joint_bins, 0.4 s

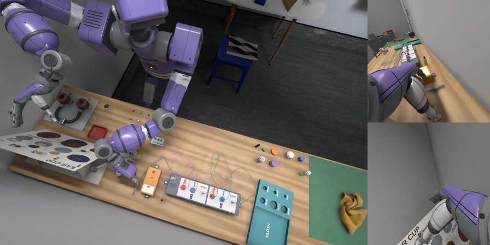R joints 4 133 32 135 -129 70 -13, 529 -230 388, 73 27 -63, 44 -89 12, 96, tips 15 -12 123, 21 106 124, 4 106 125, -13 107 122. L joints 78 -2 -52 63 -4 -109 129, 622 65 67, 36 -2 -93, -6 -100 0, 59, tips 15 3 125, 15 -97 125, 6 -43 74, -10 -40 66. Torso joints 431. Base. Camera 615 303 961, -38 -6 -92, -27 96 5

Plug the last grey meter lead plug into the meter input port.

128 128 128 128 128 128 128 255 128 128 128 128 128 128 128 128 128 128 128 128 130 130 115 113 141 145 139 158 128 128 128 128 128 128 128 128 128 128 128 128 128 128 128 128
